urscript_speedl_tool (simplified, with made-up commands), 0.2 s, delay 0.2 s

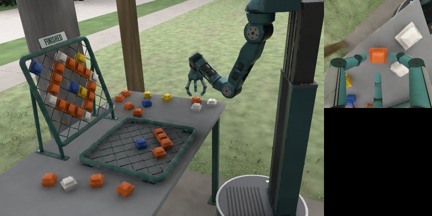R 161 727 1709, 0 100 0, -5 0 -100, 62, tips 0 -39 152, 34 20 152, -34 20 152. Base. Camera 803, -3 43 90, 100 7 0

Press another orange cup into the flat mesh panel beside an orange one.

speedl(in_tool([0.000, 0.000, 0.000, 0.00, 0.00, 0.00]), a=5)
rq_move(148)
set_thumb([0.000, 0.000, 0.000])
set_index([0.000, 0.000, 0.000])
set_middle([0.000, 0.000, 0.000])
set_base([0.000, 0.000, 0.00])
